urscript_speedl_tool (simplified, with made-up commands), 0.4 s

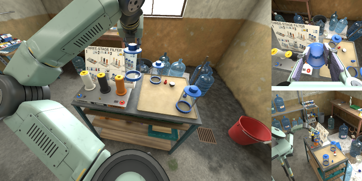R -16 166 482, 2 70 71, 100 0 -2, 40. Camera 556, 0 70 71, 100 0 0

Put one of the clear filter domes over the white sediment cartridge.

speedl(in_tool([0.060, -0.234, 0.009, 0.19, -0.01, -0.18]), a=5)
rq_move(190)
